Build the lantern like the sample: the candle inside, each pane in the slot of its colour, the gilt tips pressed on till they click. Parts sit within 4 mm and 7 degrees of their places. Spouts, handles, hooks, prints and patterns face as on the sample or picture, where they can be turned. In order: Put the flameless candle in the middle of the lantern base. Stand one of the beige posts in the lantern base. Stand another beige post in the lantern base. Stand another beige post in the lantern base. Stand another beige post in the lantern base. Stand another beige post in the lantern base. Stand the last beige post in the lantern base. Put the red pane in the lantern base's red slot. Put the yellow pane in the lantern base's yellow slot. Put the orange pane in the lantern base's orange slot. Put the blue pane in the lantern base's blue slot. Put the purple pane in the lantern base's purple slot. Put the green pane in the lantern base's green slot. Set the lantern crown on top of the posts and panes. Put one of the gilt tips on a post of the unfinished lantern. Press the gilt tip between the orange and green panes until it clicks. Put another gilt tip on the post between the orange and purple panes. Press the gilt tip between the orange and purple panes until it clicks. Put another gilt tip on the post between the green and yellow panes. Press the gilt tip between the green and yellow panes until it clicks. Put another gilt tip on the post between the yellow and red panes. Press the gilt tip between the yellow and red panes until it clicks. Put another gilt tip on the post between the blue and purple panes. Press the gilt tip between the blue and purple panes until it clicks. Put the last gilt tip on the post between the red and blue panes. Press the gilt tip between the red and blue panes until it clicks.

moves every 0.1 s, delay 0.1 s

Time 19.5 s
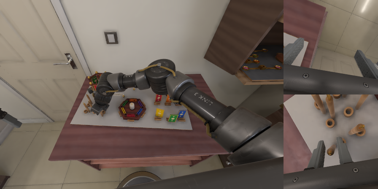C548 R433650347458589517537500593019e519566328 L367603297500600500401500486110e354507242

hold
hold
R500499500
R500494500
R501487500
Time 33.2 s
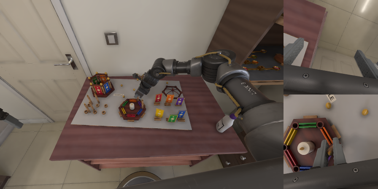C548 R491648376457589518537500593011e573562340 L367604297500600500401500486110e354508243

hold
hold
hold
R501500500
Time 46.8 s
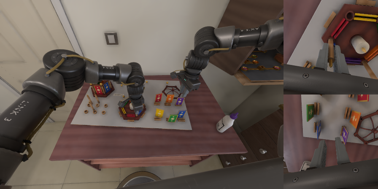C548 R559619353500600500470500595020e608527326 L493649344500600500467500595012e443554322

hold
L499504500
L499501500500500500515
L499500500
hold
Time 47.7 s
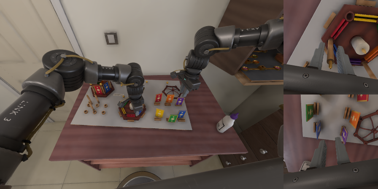C548 R559618353500600500470500595020e608527325 L493649343500600500467500595026e442554321

L500477501
L499466500e497472499
L498460500e498461497
L493461502e495460496
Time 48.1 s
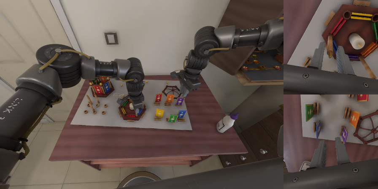C549 R559619353500600500470500595020e608527325 L493641343500600500467500594026e441548321

L481470507
L468479514
L454492520
L445499524
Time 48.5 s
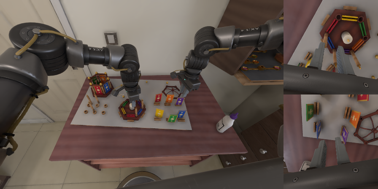C548 R558619353500600500470500595020e607527325 L486629346500600500467500595026e435537320

L441505525
L442507524
L442508524
L443507524e475502496
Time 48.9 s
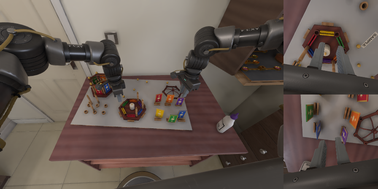C548 R559619353500600500470500595020e608527325 L465630355500600500467500595026e422537319

L442508525
L443508525
L445508523
L450506521
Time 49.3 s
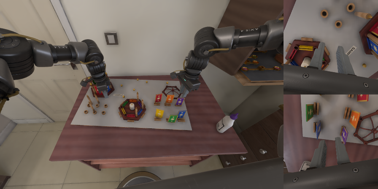C548 R559619353500600500470500595020e608527325 L443633365500600500467500595026e412539317

L458505518
L467504514
L478503509
L486502506
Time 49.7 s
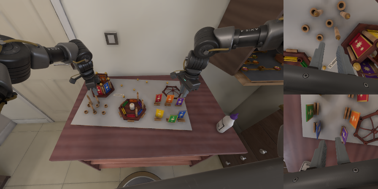C548 R559619353500600500470500595020e608527325 L426635372500600500467500595026e409542317

L494501503
hold
hold
hold
L500505499
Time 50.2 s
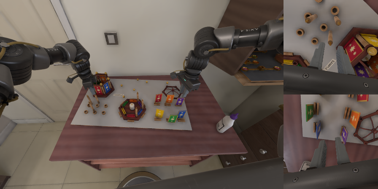C548 R559619353500600500470500595020e608527325 L422636374500600500467500595026e409543317

L500511499
L500522499
L500529500
L500532499
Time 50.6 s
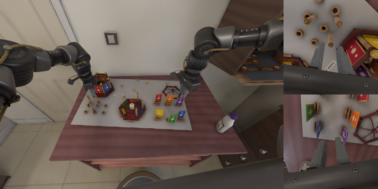C548 R559619353500600500470500595020e608527325 L422640374500600500467500595026e409546317

L500527500
L500519500
L500513499
hold
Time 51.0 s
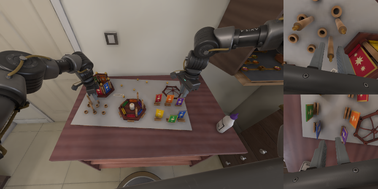C548 R559619353500600500470500595020e608527325 L422651373500600500467500595026e411554318

hold
hold
L500500500500500500474
hold
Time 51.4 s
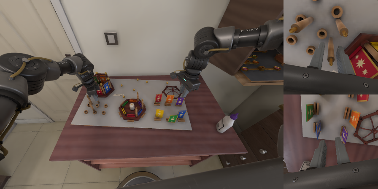C548 R559619353500600500470500595020e608527325 L422652373500600500467500595026e411555318

hold
hold
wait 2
L500497500
L500492500
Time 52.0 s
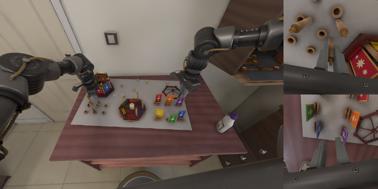C548 R559619353500600500470500595020e608527325 L422652373500600500467500595011e411555318

L501483500
L502472499
L508465495
L517466490
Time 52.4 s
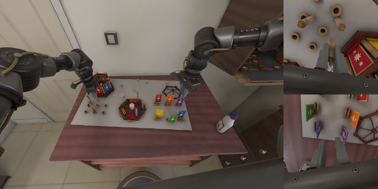C549 R559619353500600500470500595020e608527325 L423645373500600500467500595011e410551317

L530475483
L542485477
L551495472
L553502470
